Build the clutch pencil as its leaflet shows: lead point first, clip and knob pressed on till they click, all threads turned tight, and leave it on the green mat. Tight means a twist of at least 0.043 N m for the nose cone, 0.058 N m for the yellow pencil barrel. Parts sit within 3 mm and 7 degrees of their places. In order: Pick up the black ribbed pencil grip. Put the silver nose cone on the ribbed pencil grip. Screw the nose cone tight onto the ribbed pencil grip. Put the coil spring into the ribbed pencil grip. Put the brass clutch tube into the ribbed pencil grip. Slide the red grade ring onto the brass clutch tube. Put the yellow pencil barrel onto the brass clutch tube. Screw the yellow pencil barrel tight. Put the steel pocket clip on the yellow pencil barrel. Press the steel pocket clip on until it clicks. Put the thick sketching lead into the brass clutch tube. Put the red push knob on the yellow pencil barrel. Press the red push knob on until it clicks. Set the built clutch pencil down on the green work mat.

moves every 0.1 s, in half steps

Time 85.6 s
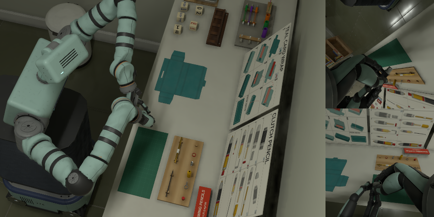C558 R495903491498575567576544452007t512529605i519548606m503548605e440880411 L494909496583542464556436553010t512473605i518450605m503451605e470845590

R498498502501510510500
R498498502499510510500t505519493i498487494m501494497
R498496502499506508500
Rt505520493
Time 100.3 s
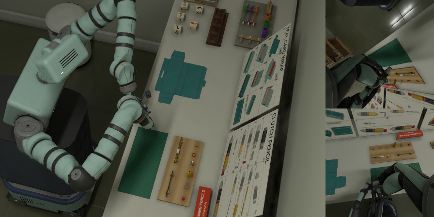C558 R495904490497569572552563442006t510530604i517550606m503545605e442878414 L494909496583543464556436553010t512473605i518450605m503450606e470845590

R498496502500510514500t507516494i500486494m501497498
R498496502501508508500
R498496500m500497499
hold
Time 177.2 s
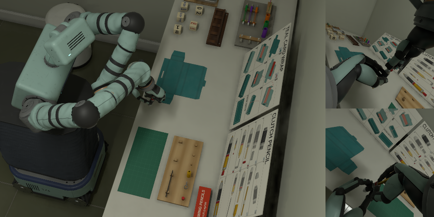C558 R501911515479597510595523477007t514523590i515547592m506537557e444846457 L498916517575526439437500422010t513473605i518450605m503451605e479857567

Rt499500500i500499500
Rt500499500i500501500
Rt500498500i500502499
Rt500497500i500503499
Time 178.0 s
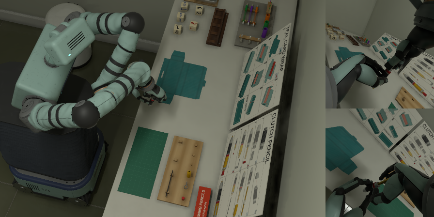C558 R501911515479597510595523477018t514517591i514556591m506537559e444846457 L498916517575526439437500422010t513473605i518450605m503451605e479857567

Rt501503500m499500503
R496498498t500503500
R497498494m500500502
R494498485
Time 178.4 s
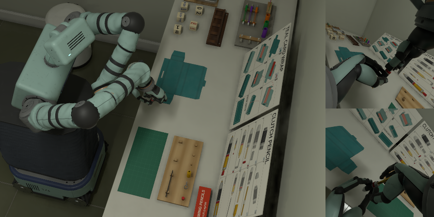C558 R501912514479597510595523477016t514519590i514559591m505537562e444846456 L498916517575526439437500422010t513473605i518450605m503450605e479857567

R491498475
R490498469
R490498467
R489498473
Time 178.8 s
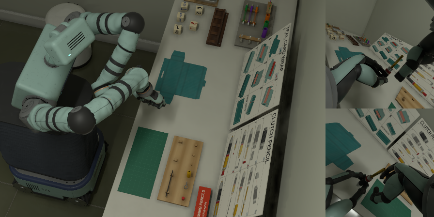C558 R500912508479597510595523478016t514520590i514559591m506537563e441847451 L498916517575526439437500422010t513473605i518450605m503450605e479857567

R492498481
R495498491
hold
hold
Lt501479492
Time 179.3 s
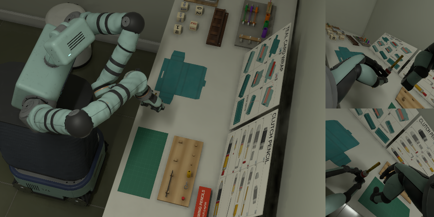C558 R499912505479597510595523477016t514520590i514559591m506537563e440847448 L498916517575526439437500422010t513473605i518450605m503451605e479857567

Rt500498503i500503505m499500503
Rt501490511i500513512m499501518
Rt502479514i501523513m498519535
Rt501475510i503523508m498546538
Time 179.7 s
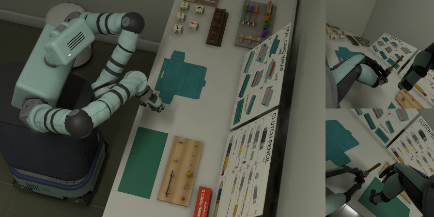C558 R499912505479597510595523477032t515511601i514572603m504538581e440847448 L498916517575526439437500422010t512473605i518450605m503450605e479857567

Rt499480503i504517501m499546525
Rt498489499m500536508
Rt498495498m500517500
hold
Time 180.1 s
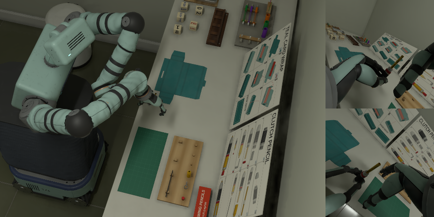C558 R499912505479597510595523477081t514491604i518589604m503586605e440847448 L498916517575526439437500422010t512473605i518450605m503450605e479857567

Rm500503500
hold
Rt500499500
R500498500t500507502i500498501m500498500
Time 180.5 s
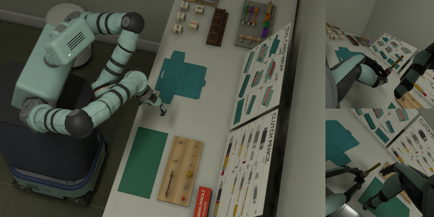C558 R499912505479597510595523477081t513489603i518589604m503589605e440847448 L498916517575526439437500422010t512473605i518450605m503450605e479857567

R503498494498500498500t500514502i500493501m500492500
R506498487497500494500t500517501i500488501m500488500
R515496474493502487500t500513500i500488500m500488500e492496497
R525498459490504483500t500510500i500489500m500488500
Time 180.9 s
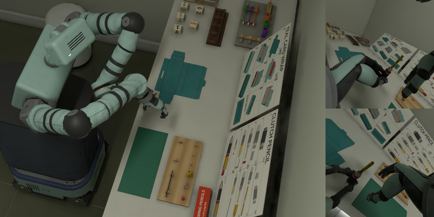C558 R502912500486599507596516476057t513507604i518576605m503577605e439846448 L498916517575526439437500422010t512473605i518450605m503450605e479857567

R535500442488506478500t500512500i500489500m500488500 L500496502506504497500
R543500427487508476500t500507500i500488500m500488500 L502496502515508492500e498496500
R553502412490508483500t500506500i500489500m500489500 L502498500522512488500
R562502401495508491500t500503500i500495500m500495500 L502496500528514485500
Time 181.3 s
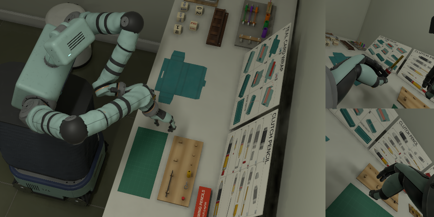C558 R513913483499600500595501470035t513515605i517563606m503563605e436848443 L499916517573529438432514428010t512473605i518450605m503450605e478856567

R567504397498510498500t500503500i500496500m500496500 L504496500530516483500
R567504397498510500500t500500499m500499500 L504496500530516483500
R567502397498510498500t500503499i500496499m500497499 L504496502528516483500
R564502399500508498500t499500500i500499500m500499500 L502496502526516483500
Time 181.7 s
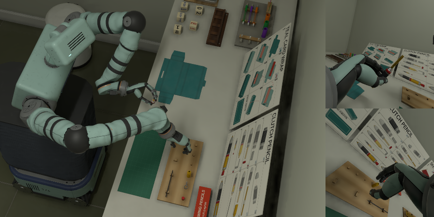C558 R529914460499600500593501463030t513518604i517559605m503560605e439855438 L500916517569535436428538442010t512473605i518450605m503450605e480857570

R554512414500506498500t500504500i500498500m500498500 L500496502524514487500
R542522434498506498500m500499500 L500496502517512490500
R525536463t500501500i500501500m501500500 L500498502509508493500
R508544487498502498500t500499500m500501500
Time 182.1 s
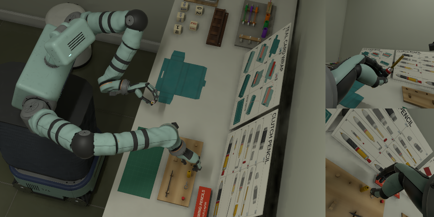C558 R537921447499600500592501460027t513520604i517559605m504560605e444863438 L501916517567537435427549453010t512473605i518450605m503450605e481859573

R500536498
R498522502 L496496502500500500500
R498510502
hold
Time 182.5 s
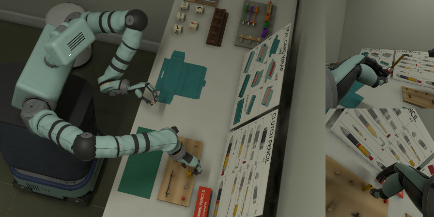C558 R537926447500600500592500460029t513519604i517560605m503560605e445865437 L501916517567538435427549453010t512473605i518450605m503450605e481859573

L498498504
R498496504
hold
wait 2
R498502502
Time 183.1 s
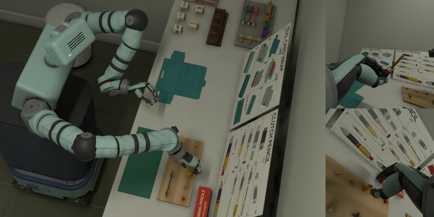C558 R537926447500600500592500460029t513519604i517560605m503560605e445865437 L501916517567538435427549453010t512473605i518450605m503450605e482859573

R498510502
R500520504
R500530504
R500530502
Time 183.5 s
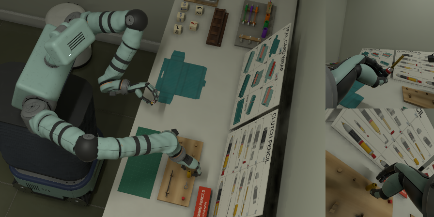C558 R537931447500600500592500460029t513519604i517560605m503560605e446868437 L501916517567538435427549453010t512473605i518450605m503450605e482859573

R498524502
R498518502
R498512502
hold
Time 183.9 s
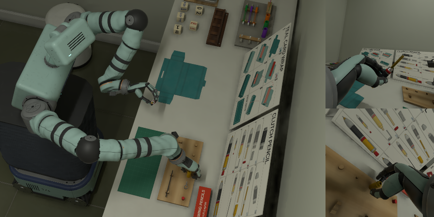C558 R538937447500600500592500460029t513519604i517560605m503560605e447870437 L501916517567538435427549453010t512473605i518450605m503450605e482859573

hold
hold
Rt500504500i500495500m500495500
hold
Rt500504500i500495500m500495500
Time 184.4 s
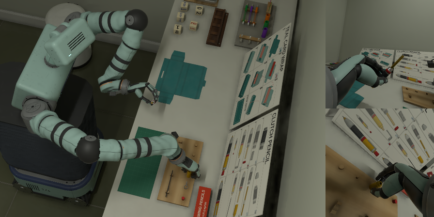C558 R538937447500600500592500460022t513522604i517556605m503556605e447870437 L501916517567538435427549453010t512473605i518450605m503450605e482859573

Rt500503500i500495500m500495500
Rt500503500i500495500m500495500
Rt500503500i500495500m500495500
Rt500503500i500495500m500495500
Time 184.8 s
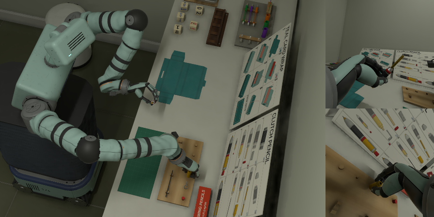C558 R538937447500600500592500460014t513525604i517551605m503551605e447870437 L501916517567538435427549453010t512473605i518450605m503450605e482859573

Rt500503500i500495500m500495500
Rt500499500i500497500m500495500
Rt499500500m500499500
Rt500505499i500496499m500499499
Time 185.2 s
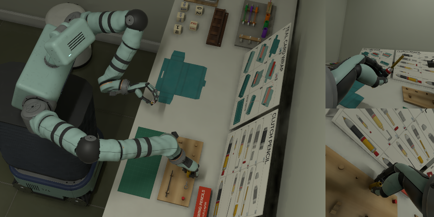C558 R538936447500600500592500460012t513524605i518548606m503548606e447870437 L501916517567538435427549453010t512473605i518450605m503450605e482859573

Rt501511498i500494498m500499499
Rm500498499
Ri500493498m500497499
Rt500507498i499494498
